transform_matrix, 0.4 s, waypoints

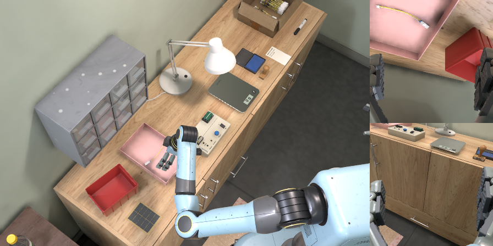R 472 -356 151, 35 93 -7, 93 -34 17, 104. L 420 560 187, 15 33 -93, -92 39 -1, 104. Camera -282 667 1720, 47 -12 -87, -17 -98 4
right matrix: -0.133 0.927 0.351 0.472 0.124 -0.336 0.934 -0.356 0.983 0.167 -0.070 0.151; gripper: 0.104
left matrix: -0.361 -0.920 0.149 0.420 -0.858 0.391 0.334 0.560 -0.366 -0.007 -0.931 0.187; gripper: 0.104

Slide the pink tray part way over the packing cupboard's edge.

right matrix: -0.133 0.927 0.351 0.472 0.123 -0.336 0.934 -0.356 0.983 0.168 -0.069 0.151
left matrix: 0.062 -0.981 0.186 0.440 -0.957 -0.006 0.289 0.562 -0.282 -0.196 -0.939 0.151
